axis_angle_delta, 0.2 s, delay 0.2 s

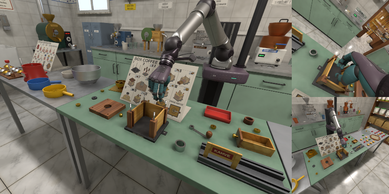R 651 -287 160, 4 0 -100, 99 -17 4, 20, tips 15 30 124, 24 64 125, 6 64 125, -10 40 66, -21 39 60. Base. Camera 1167 -172 419, -84 -30 -45, -35 93 4

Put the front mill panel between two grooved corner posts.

position: 6.2 10.4 0.8; rotation: -0.15 0.76 0.63 0.8; thumb: 0.0 0.0 0.0; index: 0.0 0.0 0.0; middle: 0.0 0.0 0.0; ring: 0.0 0.0 -0.1; little: 0.1 0.0 -0.1
